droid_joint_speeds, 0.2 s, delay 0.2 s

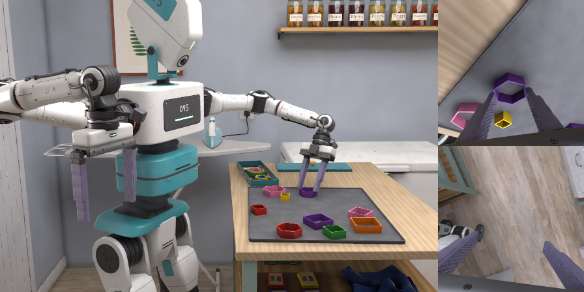R joints 36 108 -23 104 108 -100 7, 307 -522 1096, 0 0 -100, 0 -100 0, 128. L joints 78 75 -90 78 -64 83 -104, 417 423 897, -10 -45 -89, 98 -21 0, 58. Torso joints 391. Base. Camera 975 -1213 1418, -49 85 -21, 87 50 -1

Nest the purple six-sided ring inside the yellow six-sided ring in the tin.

[0.01, 0.01, -0.01, 0.00, 0.00, 0.00, 0.00, 0.00, 0.14, 0.07, 0.09, 0.09, -0.03, 0.21, 0.07, 0.57, 0.000, 0.000, 0.000, 0.00]
